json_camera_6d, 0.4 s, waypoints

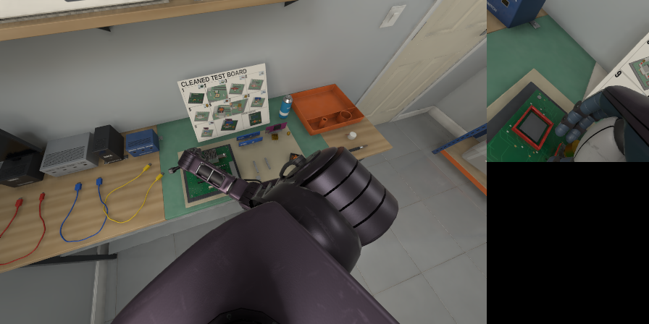R -227 0 758, 0 47 88, -30 -84 45, 21, tips 13 23 104, 20 56 106, 5 58 106, -8 34 53, -18 33 49. Base. Head -42 62. Camera 728, 0 -47 -88
{"arm": {"position": [-0.227, 0.000, 0.758], "rotation": [-0.954, 0.265, -0.144, -0.301, -0.841, 0.450], "gripper": 0.021, "thumb": [0.013, 0.023, 0.104], "index": [0.020, 0.056, 0.106], "middle": [0.005, 0.058, 0.106], "ring": [-0.008, 0.034, 0.053], "little": [-0.018, 0.033, 0.049]}, "base": [0.000, 0.000, 0.000], "head": [-0.732, 1.077]}

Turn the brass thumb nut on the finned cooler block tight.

{"arm": {"position": [-0.198, -0.006, 0.762], "rotation": [-0.954, 0.264, -0.143, -0.301, -0.840, 0.452], "gripper": 0.019, "thumb": [0.013, 0.023, 0.105], "index": [0.020, 0.056, 0.106], "middle": [0.005, 0.054, 0.104], "ring": [-0.008, 0.034, 0.055], "little": [-0.018, 0.033, 0.049]}, "base": [0.000, 0.000, 0.000], "head": [-0.731, 1.077]}
